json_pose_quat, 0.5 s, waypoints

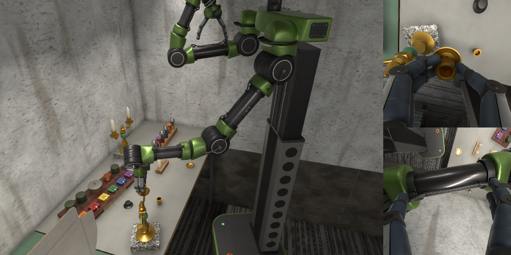R 270 -208 1615, 0 0 -100, 100 0 0, 126, tips 0 -75 146, 12 74 147, -12 74 147. L 637 278 1042, 0 0 -100, -15 -99 0, 24, tips 0 21 144, 12 -19 146, -12 -20 147. Base. Camera 464 1181 1854, -5 -87 -49, -100 6 -1
{"right": {"position": [0.270, -0.208, 1.615], "rotation": [0.001, -0.707, -0.707, 0.001], "gripper": 0.126, "thumb": [0.000, -0.075, 0.146], "index": [0.012, 0.074, 0.147], "middle": [-0.012, 0.074, 0.147]}, "left": {"position": [0.637, 0.278, 1.042], "rotation": [0.002, -0.997, 0.074, -0.002], "gripper": 0.024, "thumb": [0.000, 0.021, 0.144], "index": [0.012, -0.019, 0.146], "middle": [-0.012, -0.020, 0.147]}, "base": [0.000, 0.000, 0.000]}

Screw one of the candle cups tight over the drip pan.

{"right": {"position": [0.269, -0.208, 1.615]}, "left": {"position": [0.637, 0.280, 1.041], "rotation": [-0.001, -0.859, -0.512, 0.000], "gripper": 0.028, "thumb": [0.000, 0.023, 0.144], "index": [0.012, -0.023, 0.147], "middle": [-0.012, -0.023, 0.147]}}
